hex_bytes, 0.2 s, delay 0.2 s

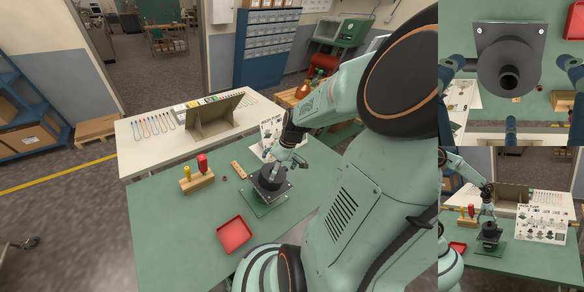R 249 524 378, 1 100 1, -100 1 0, 131, tips 0 -74 146, 64 37 147, -64 36 147. Base. Camera 790, 0 72 69, 100 0 0

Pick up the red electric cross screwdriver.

7FD8017F980080080013B800800800800800800800800800800800800
